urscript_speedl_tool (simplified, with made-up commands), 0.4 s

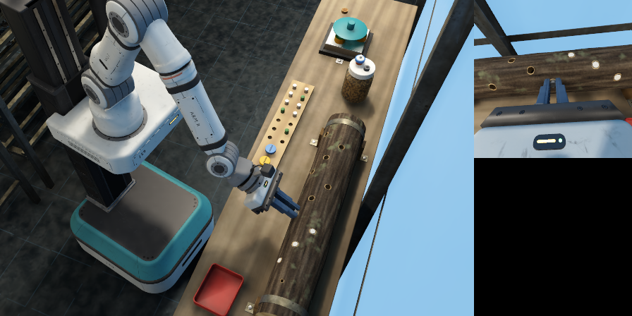R 143 1041 549, 77 55 -31, -37 0 -93, 11. Base. Camera 1161, 0 83 56, 100 0 0

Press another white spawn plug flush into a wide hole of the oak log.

speedl(in_tool([0.001, 0.000, 0.000, 0.00, -0.01, 0.00]), a=5)
rq_move(195)
set_base([0.000, 0.000, 0.000])
